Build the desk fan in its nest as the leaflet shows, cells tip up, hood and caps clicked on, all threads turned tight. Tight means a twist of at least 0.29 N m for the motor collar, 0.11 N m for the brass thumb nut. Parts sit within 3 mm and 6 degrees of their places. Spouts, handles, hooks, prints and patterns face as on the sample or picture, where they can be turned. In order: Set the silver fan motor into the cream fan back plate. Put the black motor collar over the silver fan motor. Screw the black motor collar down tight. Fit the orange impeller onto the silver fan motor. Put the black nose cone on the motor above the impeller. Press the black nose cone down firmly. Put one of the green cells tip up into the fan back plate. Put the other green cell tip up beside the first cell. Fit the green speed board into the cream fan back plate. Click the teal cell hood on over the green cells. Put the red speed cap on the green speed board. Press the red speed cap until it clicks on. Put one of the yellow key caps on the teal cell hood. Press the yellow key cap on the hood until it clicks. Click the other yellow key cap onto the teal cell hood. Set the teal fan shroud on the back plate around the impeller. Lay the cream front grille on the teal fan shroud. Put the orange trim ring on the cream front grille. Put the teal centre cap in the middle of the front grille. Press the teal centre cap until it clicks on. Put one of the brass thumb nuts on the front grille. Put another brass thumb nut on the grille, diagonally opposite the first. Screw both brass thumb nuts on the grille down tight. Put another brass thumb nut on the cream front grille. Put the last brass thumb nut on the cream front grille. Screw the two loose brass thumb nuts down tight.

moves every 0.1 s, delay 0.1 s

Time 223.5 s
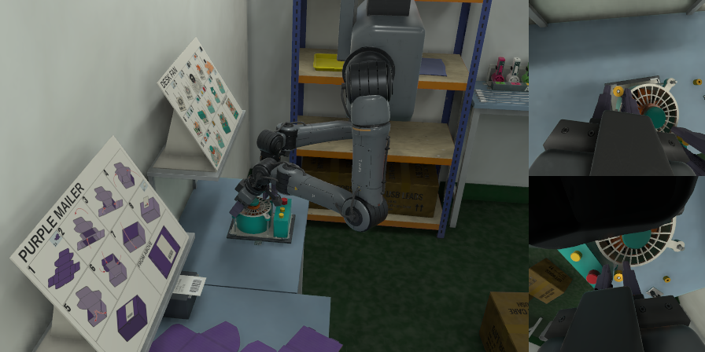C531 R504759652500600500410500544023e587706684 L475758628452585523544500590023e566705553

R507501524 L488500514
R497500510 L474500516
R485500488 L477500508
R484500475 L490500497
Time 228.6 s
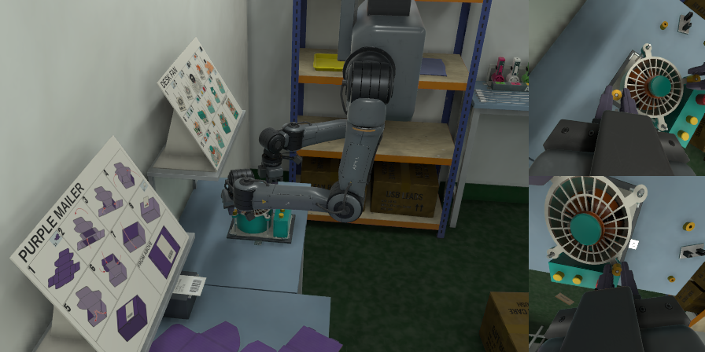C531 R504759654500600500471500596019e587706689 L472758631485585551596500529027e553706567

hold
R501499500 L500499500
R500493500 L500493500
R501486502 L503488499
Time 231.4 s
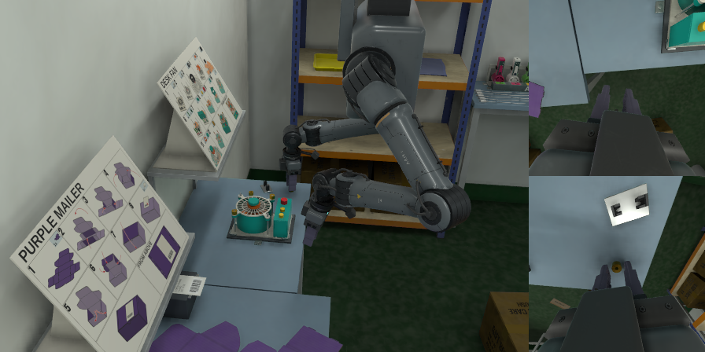C531 R522779700500600500483500599027e608701685 L531751582480598508538500592027e600674511

R500506500
R500503500
R500502500
hold
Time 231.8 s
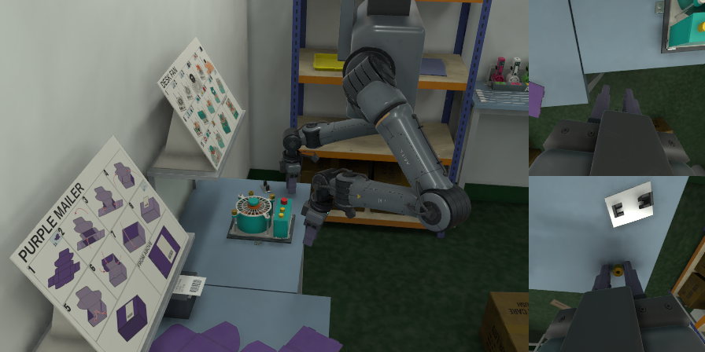C531 R522782700500600500483500599027e608701686 L531751582480598508538500592027e600674511

hold
hold
R500500500500500500493
hold
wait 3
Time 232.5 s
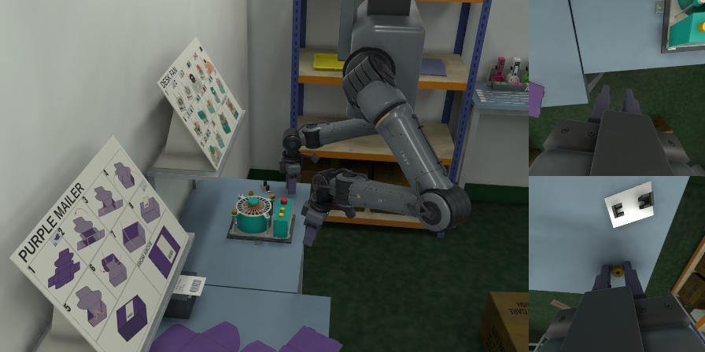C531 R522782700500600500483500599023e608701686 L531751582480598508538500592027e600674511

R500500500500500500493
hold
hold
R500497500500500500493
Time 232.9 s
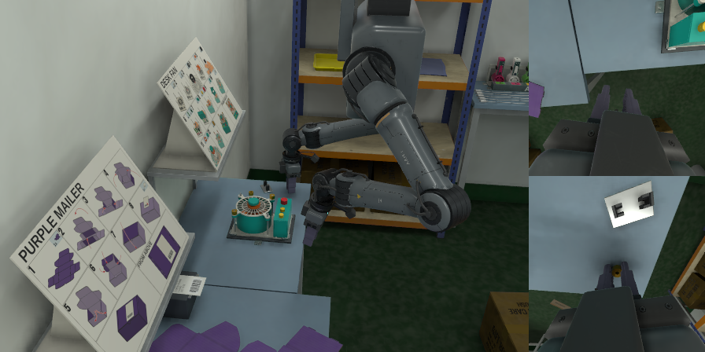C531 R522782700500600500483500599018e608701686 L531751582480598508538500592027e600674511

R501491500
R500482497
R497472491
R493467481
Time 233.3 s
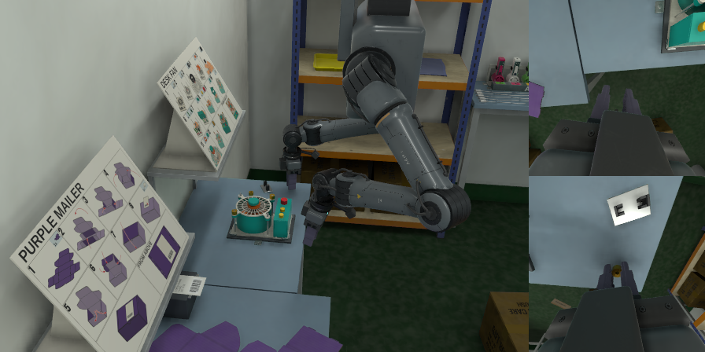C531 R522774698500600500483500599017e609701684 L531751582480598508538500592027e600674511

R490467470
R488471462
R486475458
R485478456
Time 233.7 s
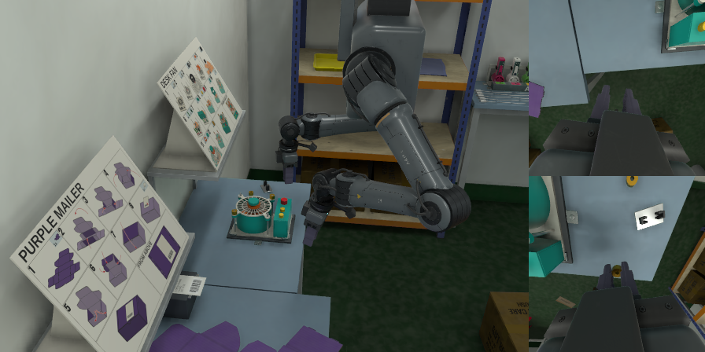C531 R517761682500600501483499599017e607702690 L531751582480598508538500592027e600674511

R485480455e478507504
R485482454
R485483454
R485483454
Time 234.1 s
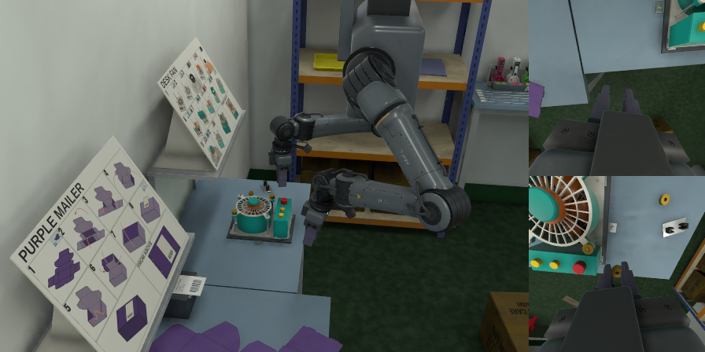C531 R511752662500600501483499599017e596705692 L531751582480598508538500592027e600674511

R485484454
R485486453
R485488452
R485494454
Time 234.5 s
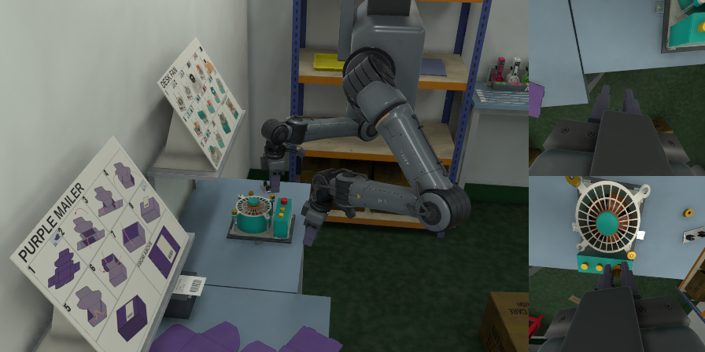C531 R504746641500600501483500599017e581706686 L531751582480598508538500592027e600674511

R486505459
R490514470
R495519484
R499517495
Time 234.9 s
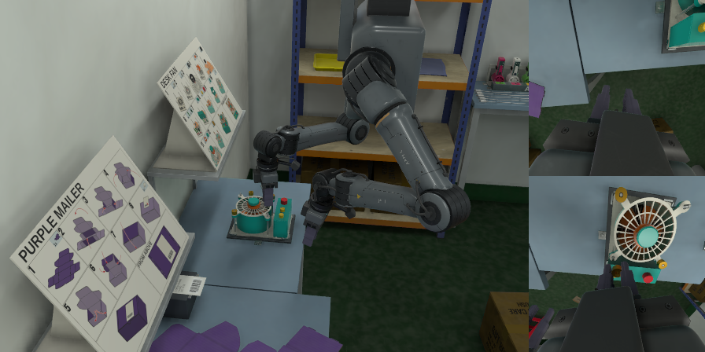C531 R500752627500600500483500599017e572706681 L531751581480598508538500592027e600674511

R501511499
R500507500
R500506500
R500504500
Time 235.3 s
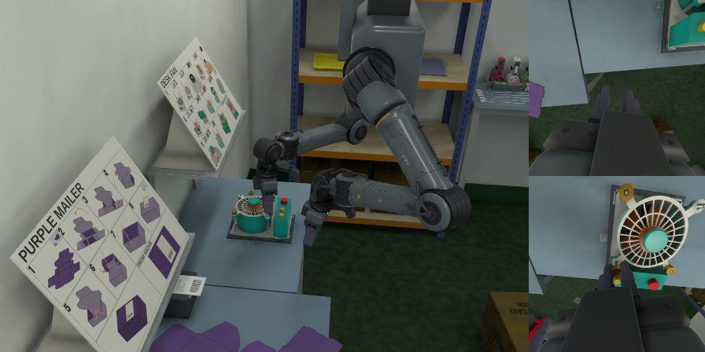C531 R500755627500600500483500599017e572706681 L531751582480598508538500592027e600674511

hold
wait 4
R500501500
R499502499
R499503499
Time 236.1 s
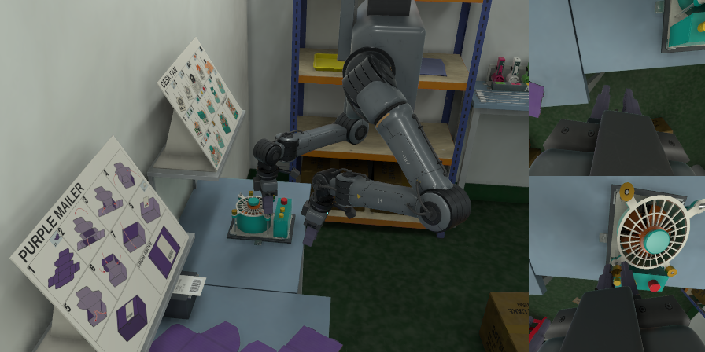C531 R500756627500600500483500599017e572706681 L531751582480598508538500592027e600674511

R500504499
R500506500
R500507500
R500506500
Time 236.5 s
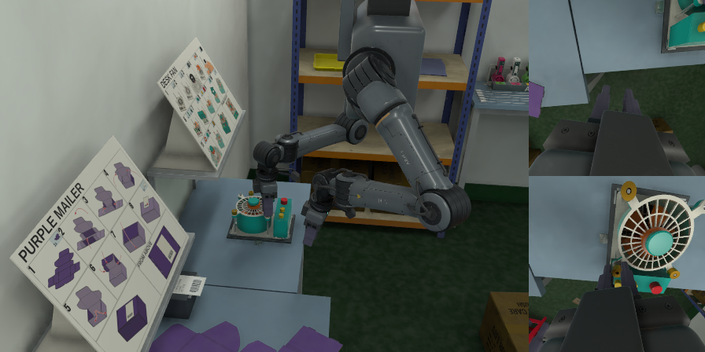C531 R500758626500600500483500599017e572706681 L531751582480598508538500592027e600674511

R500505500
hold
hold
R500502500500500500510 L500500500500500500503
hold
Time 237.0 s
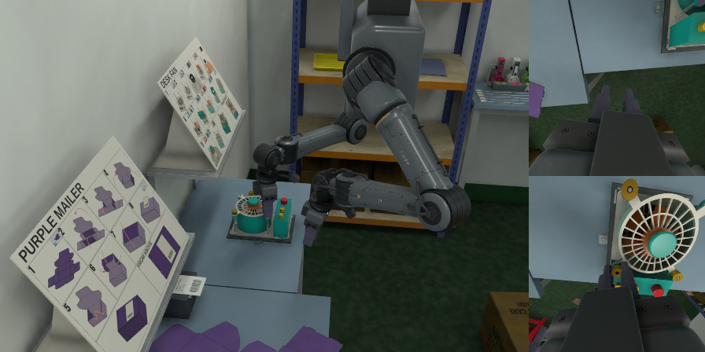C531 R500759626500600500483500599017e572706681 L531751582480598508538500592027e600674511

hold
hold
R500497500
R500492500
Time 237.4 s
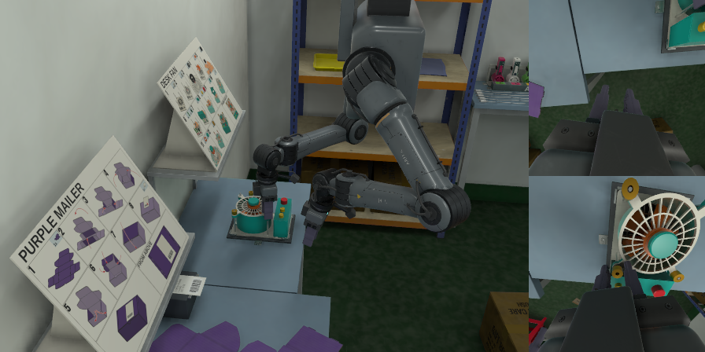C531 R500759626500600500483500599027e572706681 L531751582480598508538500592030e600674511

R499483502 L500497500
R499473505500500501500 L499491501
R496472516499500503500 L493484509501500501500
R492480533499500505500 L486480522501499502500
